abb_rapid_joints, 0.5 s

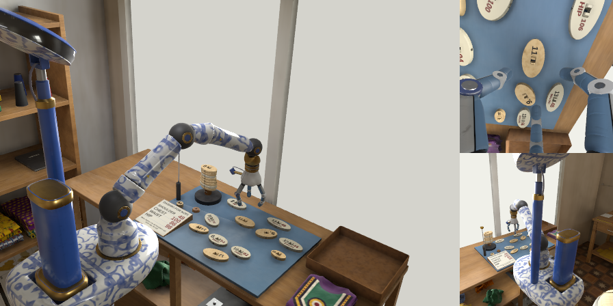R joints 7 49 -17 67 14 65 -4, 624 -158 982, 1 0 -100, 94 -34 1, 79, tips 0 -48 147, 41 23 147, -41 24 146. Torso joints 579. Base. Camera -684 -1087 1960, 70 57 -43, 64 -77 4
MoveAbsJ [6.7,49.0,-16.6,66.9,13.9,65.3,-3.9], vmax, fine, tool0;
g_MoveTo 78.9;
Set_thumb [0.0,-47.8,147.0];
Set_index [41.1,23.4,146.9];
Set_middle [-40.9,23.6,146.4];
Set_torso [579.0];
Set_base [0.0,0.0,0.0];

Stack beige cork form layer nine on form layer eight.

MoveAbsJ [17.7,58.3,-16.7,60.3,16.0,62.8,-7.4], vmax, fine, tool0;
g_MoveTo 79.7;
Set_thumb [0.0,-48.1,147.0];
Set_index [41.9,23.7,146.9];
Set_middle [-41.1,23.3,146.5];
Set_base [0.1,0.0,0.0];
